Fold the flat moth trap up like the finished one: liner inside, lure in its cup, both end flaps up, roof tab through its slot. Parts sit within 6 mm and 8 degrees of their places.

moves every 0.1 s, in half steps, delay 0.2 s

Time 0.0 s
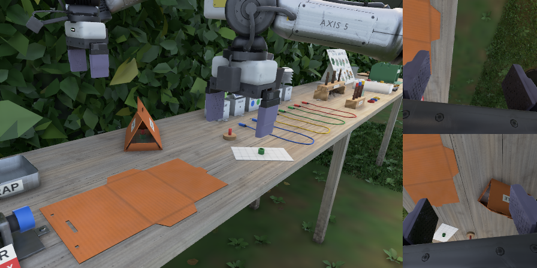C521 R436531418500600500427500568094e412493496 L519541364500600500573500432094e601501363

hold
B495500497
B484500489
B468500478
B454499469
B446498464
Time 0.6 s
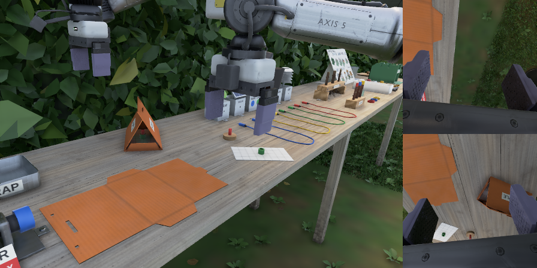C521 R437531423500600500428500570094e414493499 L519541367500600500572500431094e601501364

B444497462
B448496465
B457495471
B471496479
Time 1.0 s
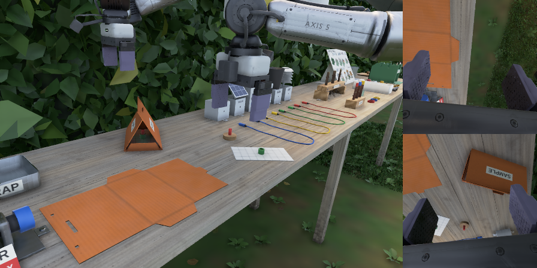C521 R446531452500600500436500577094e430493528 L522541389500600500564500423094e603501375

B487498490
hold
hold
hold
